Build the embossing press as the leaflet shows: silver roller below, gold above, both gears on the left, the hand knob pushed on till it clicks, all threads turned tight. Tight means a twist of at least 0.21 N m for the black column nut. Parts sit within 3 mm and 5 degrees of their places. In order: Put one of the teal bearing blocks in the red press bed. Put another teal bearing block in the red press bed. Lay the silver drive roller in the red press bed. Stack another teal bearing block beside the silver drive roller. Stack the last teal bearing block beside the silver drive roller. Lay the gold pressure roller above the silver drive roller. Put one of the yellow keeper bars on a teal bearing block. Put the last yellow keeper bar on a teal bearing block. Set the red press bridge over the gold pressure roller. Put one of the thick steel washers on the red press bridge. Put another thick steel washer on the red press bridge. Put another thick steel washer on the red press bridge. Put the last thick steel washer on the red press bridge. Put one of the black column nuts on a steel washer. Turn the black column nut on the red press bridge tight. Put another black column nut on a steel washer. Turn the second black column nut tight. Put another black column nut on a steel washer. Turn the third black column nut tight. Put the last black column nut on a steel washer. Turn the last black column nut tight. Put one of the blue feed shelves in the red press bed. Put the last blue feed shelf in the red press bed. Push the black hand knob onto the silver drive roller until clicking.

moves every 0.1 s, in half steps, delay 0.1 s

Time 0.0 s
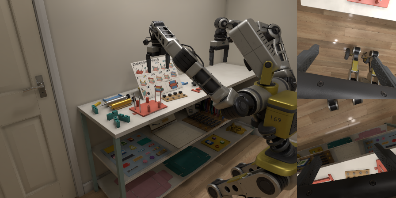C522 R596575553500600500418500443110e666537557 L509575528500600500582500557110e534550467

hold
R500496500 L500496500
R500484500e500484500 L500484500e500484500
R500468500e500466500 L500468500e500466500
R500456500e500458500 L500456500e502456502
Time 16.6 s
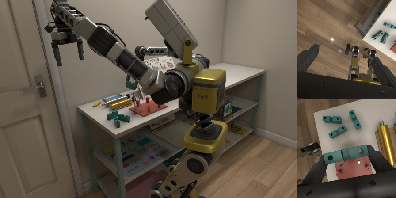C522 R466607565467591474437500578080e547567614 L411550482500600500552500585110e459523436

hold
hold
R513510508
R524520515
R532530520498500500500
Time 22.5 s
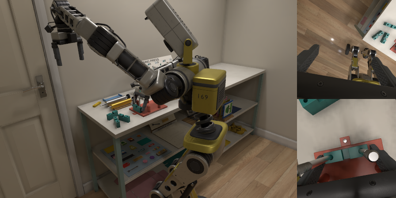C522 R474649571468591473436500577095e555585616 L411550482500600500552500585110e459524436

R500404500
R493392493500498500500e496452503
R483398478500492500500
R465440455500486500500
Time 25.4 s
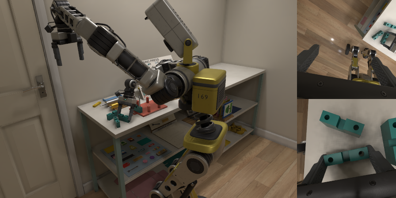C522 R453653543476590465418500557080e525589602 L411550482500600500552500585110e459523436

R502456502
R511426511502502500500
R521404523500506500500
R534394532500508500500
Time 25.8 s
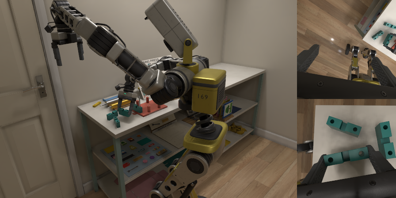C522 R455641545475590466419500558080e527584604 L411550482500600500552500585110e459523436

R543396542500508500500
R552404553500510500500
R561416562500512498500
R572440573498512498500
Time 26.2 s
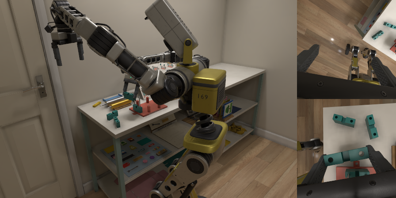C522 R465619555472590468423499564080e539574611 L411550482500600500552500585110e459523436

R581464580498510500500e610486526
R586490585500510500500
R586506587500512498500
R588516587500512498500
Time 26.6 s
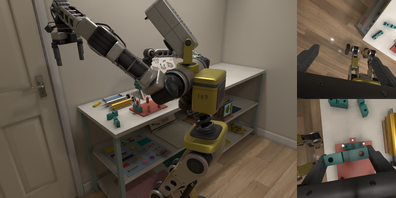C522 R483612573469590470429499570080e562571617 L411550482500600500552500585110e459524436

R588516587500510498500
R585516583500508498500
R577516576500508500500
R559512560500506500500
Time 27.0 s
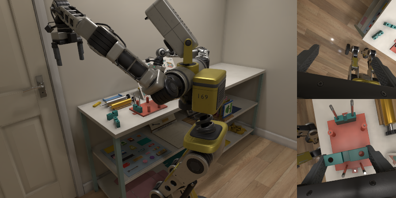C522 R499615590468590472434500575080e588574615 L411550482500600500552500585110e459524436

R539506541
R518504520
R505502507
hold
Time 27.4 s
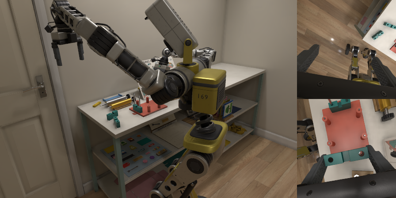C522 R508617599467590472436500577080e598575612 L411550482500600500552500585110e459523436

hold
hold
R498504498
R498508498500502500500
R500510498
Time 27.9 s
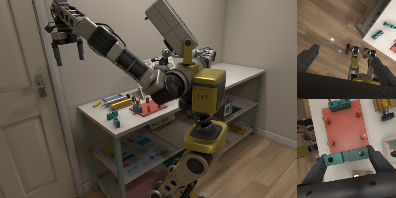C522 R508618599467590473436500577080e598575612 L411550482500600500552500585110e459523436

R500508500
R500508500
R500510500
R500510500
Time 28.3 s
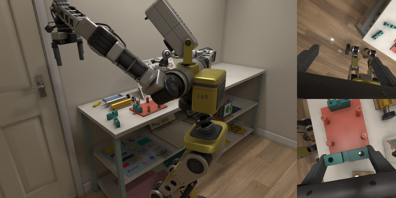C522 R508620599467590473437500577080e598575612 L411550482500600500552500585110e459523436

R500510500
R500510500
R500510500
R500508500
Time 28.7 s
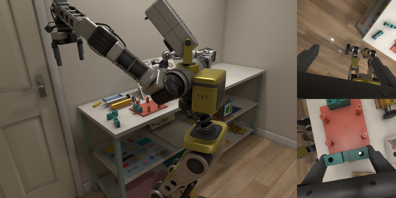C522 R508622599467590473437500577080e599575612 L411550482500600500552500585110e459523436

R500508500
R498506500500498500500
R498504498
R498502498500502500500
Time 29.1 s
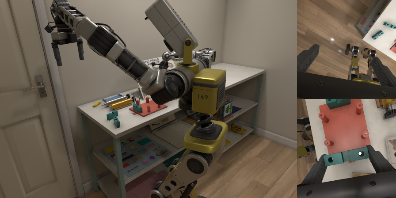C522 R508624599467590473436500577080e598576612 L411550482500600500552500585110e459523436

R500502496500504500500
R502502498500500500500
R502502500500496500500
R502502502500498500500
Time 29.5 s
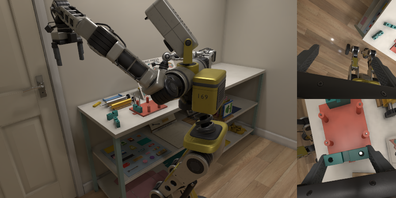C522 R509624599467591473436500577080e599576611 L411550482500600500552500585110e459523436

R500502504500504500500
R498502502
R496502501500500500500
R498502500
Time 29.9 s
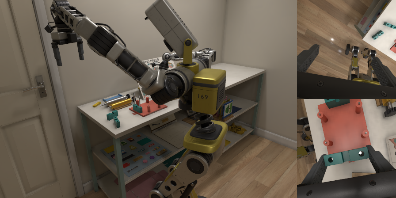C522 R508625599467591473437500578080e599576611 L411550482500600500552500585110e459523436

hold
R500500500
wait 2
R500518500
R500540500
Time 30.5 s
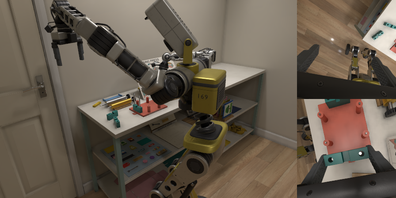C522 R508625599467591473437500577080e599576612 L411550482500600500552500585110e459523436

R500554500
R500558500
R500560500
R500560500
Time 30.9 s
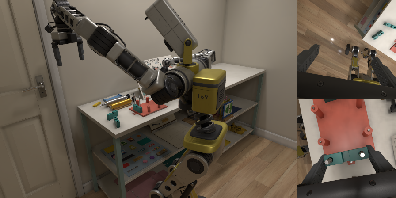C522 R508636599467590473437500577080e598577612 L411550482500600500552500585110e459523436

R500548500
R500536500
R500528500
R500522500
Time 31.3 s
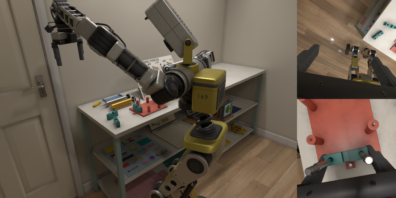C522 R508647599467590473437500577080e596579612 L411550482500600500552500585110e459523436

R500510500
hold
hold
R500500500500500500515
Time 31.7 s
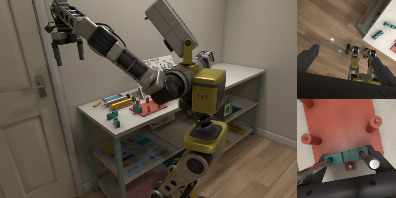C522 R508650599467591473437500577080e596579613 L411550482500600500552500585110e459523436

hold
hold
hold
R500490500
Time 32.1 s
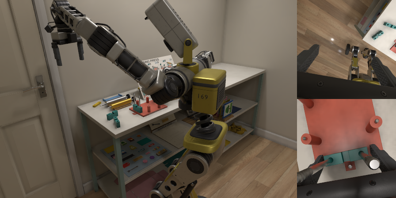C522 R508650599467591473437500577095e596579613 L411550482500600500552500585110e459523436

R500470500
R500440500
R500412500
R500400500500506500500
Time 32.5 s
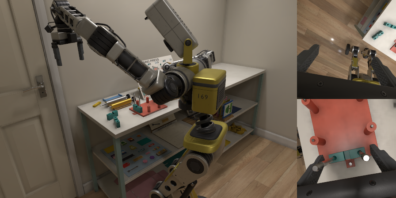C522 R508643599467591473437500578095e597578612 L411550482500600500552500585110e459523436

R500400502500518498500
R503420510500536496500
R511452522501556492500
R518480530499570490460
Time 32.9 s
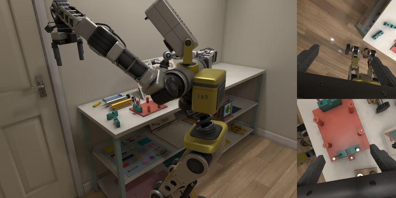C522 R509621601464591481454500589095e600576611 L411550482500600500552500585110e459523436

R520498533499574490460
R520506533499574492460
R520508533499574492487
R522510531497574492500
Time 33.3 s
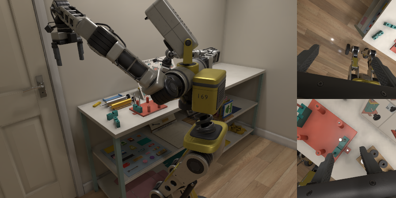C522 R513620608466594501508502600055e604575609 L411550482500600500552500585110e459523436

R523510529495576491500
R521508527493576493500
R521508525493574493500
R521508523493574495500
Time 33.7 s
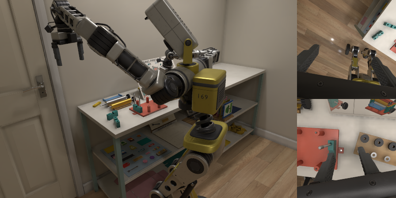C522 R518622614476596514562504579048e604575609 L411550482500600500552500585110e459523436

R521508523493574495500
R521508523490574497500
R519508523490574499500
R520508521490574499500
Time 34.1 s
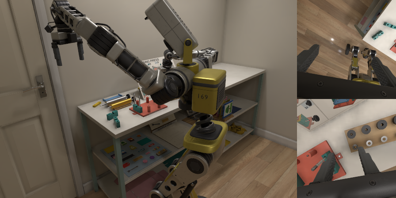C522 R523624620488598517594506533048e602575610 L411550482500600500552500585110e459523436

R520508521492576499500
R520508521492576501500
R520508521492574503500
R521508523491574505500
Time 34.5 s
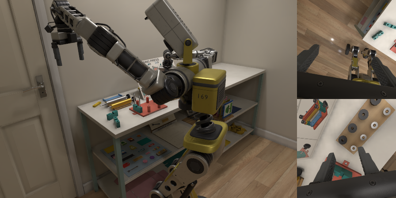C522 R527626624497599515597506476048e600576611 L411550482500600500552500585110e459523436

R521508523493574505500
R519508523495574507500
R519510525495574507500
R523510527495572507500
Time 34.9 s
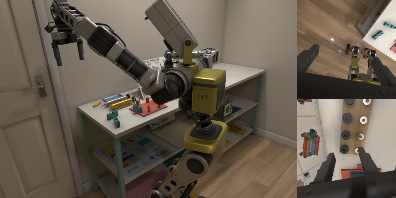C522 R531627629500599511573508432048e602576610 L411550482500600500552500585110e459523436

R523510529497570508500
R521508527499562508500
R517506522499546506500
R510504513500526502500
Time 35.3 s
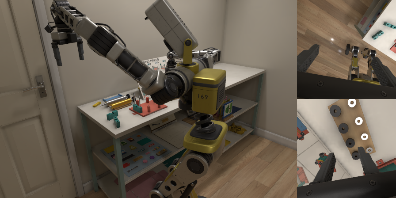C522 R536629635499600508528508404048e605575608 L411550482500600500552500585110e459523436

R503502504500510500500
hold
hold
R500500500 B499500504
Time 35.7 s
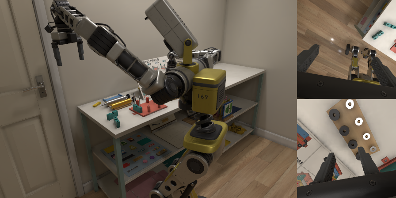C522 R537630636499600508516508402048e606575608 L411550482500600500552500585110e459523436

B497500514
B495500527
R498498500 L500500496 B492500541
B489499553
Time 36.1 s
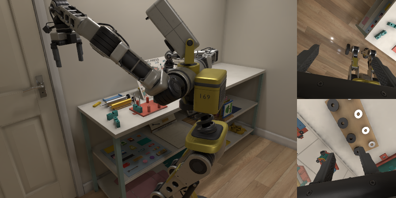C522 R530630635498600508522508403048e602575609 L413550473500600500547500588110e462523431

R498500498 B487499562
B487499568
R498500500 L500500498 B486499571
R498500500 B486499571
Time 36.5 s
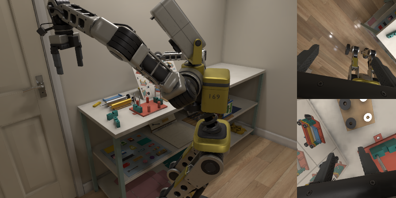C522 R507630625497600508541508409048e583575615 L424550444500600500529500596110e479524413

B487499568
B488499562
B490500552
L500500502 B492500541
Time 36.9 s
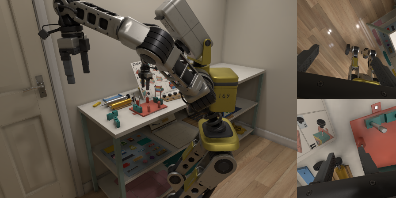C522 R485630611495600507558508419048e562575616 L441550417500600500509500600110e502524397

R502500502 B494500528
L498500504 B497500513
R504500502
hold
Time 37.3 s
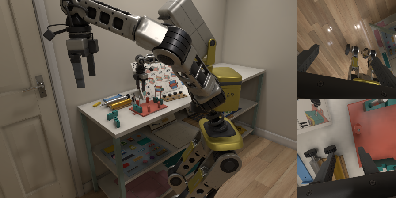C522 R479630606495600507564508424048e553575616 L449550408500600500502500600110e513524392

R500500500
hold
hold
hold
R485500506
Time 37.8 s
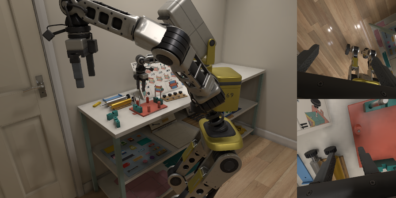C522 R479630606495600506564508423048e553575616 L448550409500600500502500600110e512524393

R466500514
R443500523
R426500529
R411502535
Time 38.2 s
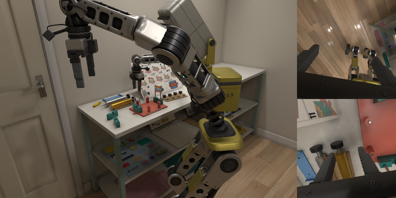C522 R470630610495600506564508423048e546576615 L448550409500600500502500600110e512524393

R405502539
R407500537
R417500532502502500500
R437500524
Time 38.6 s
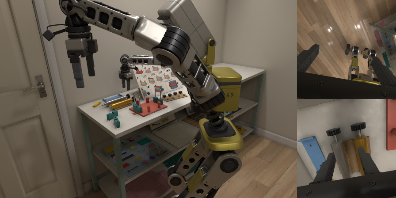C522 R450630617495600506564507423048e527581610 L448550409500600500502500600110e512523393

R458500517
R481500510
R494500503
hold
